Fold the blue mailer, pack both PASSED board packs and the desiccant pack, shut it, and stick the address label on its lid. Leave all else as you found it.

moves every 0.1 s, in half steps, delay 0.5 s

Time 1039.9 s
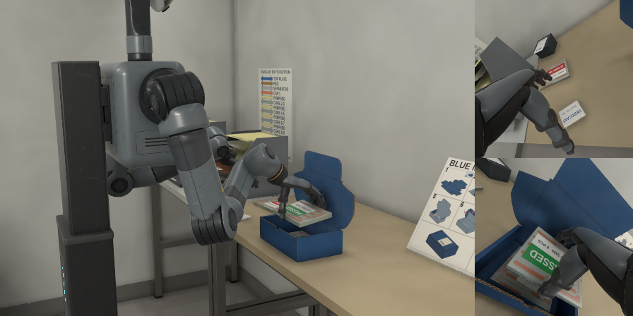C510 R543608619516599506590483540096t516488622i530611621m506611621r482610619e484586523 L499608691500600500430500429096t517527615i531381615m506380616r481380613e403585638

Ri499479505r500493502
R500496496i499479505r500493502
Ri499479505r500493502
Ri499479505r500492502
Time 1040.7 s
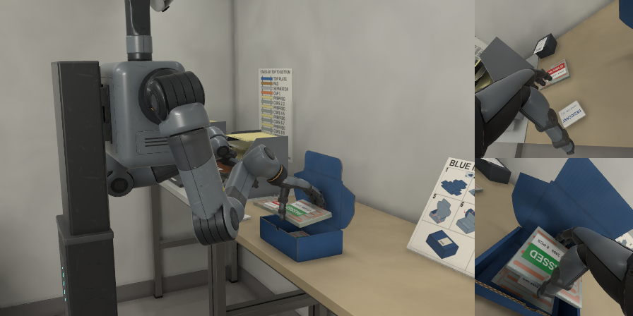C510 R544609619516598507590482540096t516488622i530610621m506611621r482610619e485586523 L499608691500600500430500429096t517527615i531381615m506380616r481380613e403585638

R502518508504500490500i500479505r499493502
R502532502502500492500i500479505m500498500r499493502
R500542500500498498500i500479505r499493502
R498548500498498506500i500479505r499493502
R498548500495500514500i500479505r499493502
R498548500491500520500i500479505r499493502e515498511
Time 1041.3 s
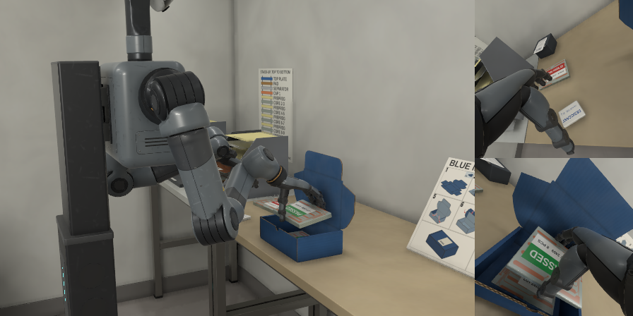C510 R543609620517598507590481540096t516488622i530610621m506611621r482610619e485586523 L499608691500600500430500429096t517527615i531381615m506380616r481380613e403585638

R500540500491500518500t500525503i500479505r499493502e528494507
R500530500493500514500i500479505r499493502e526492503
R500516500498500508500i500479505r499493502e518494503
R500506500498500504500i500479506r499493502
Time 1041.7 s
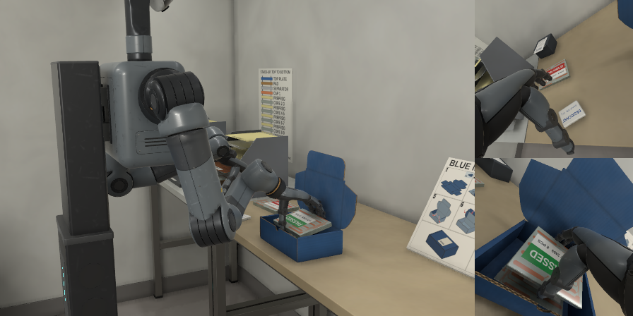C510 R544618620520598508589478540096t516488622i530610621m506611621r482610619e484586522 L499608690500600500430500429096t517527615i531381615m506380616r481380613e403585638

Ri500479505r499492502
Ri500479506r499492503
Ri500478506r499492503
R500504498t500512502i500489503m500499500r500496501
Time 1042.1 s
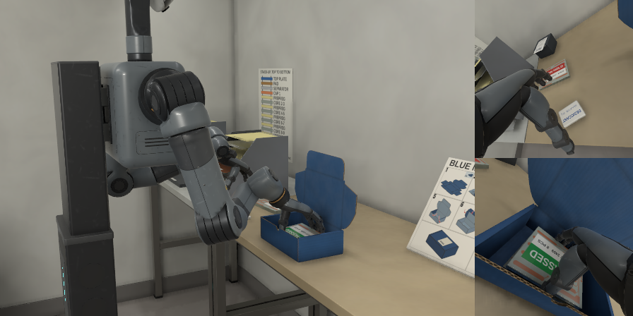C510 R543628620508600503591491541096t516488622i530610621m506611621r482610619e488585523 L499608691500600500430500429096t517527615i531381615m506380616r481380613e403585638

Rt501500500i500499500m500501500r500500499
Rt500499500i500501499m500501499r500501499
Rt500498500i500501500m500502499r500501499
Rt501499500i500499501m500503500r500499500
